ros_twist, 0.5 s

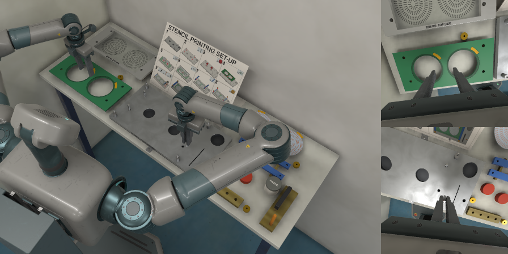R 485 -173 97, 0 -1 -100, -3 -100 1, 9. L 612 408 91, 0 0 -100, -19 -98 0, 56. Base. Camera -203 -545 1339, 50 26 -83, 46 -89 0

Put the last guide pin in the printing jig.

right_twist: {linear: {x: 0.008, y: 0.023, z: -0.033}, angular: {x: 0.01, y: 0.01, z: 0.01}}
right_gripper: {position: 0.000}
left_twist: {linear: {x: 0.000, y: 0.000, z: 0.000}, angular: {x: 0.00, y: 0.00, z: 0.00}}
left_gripper: {position: 0.056}
cmd_vel: {linear: {x: 0.000, y: 0.000}, angular: {z: 0.000}}
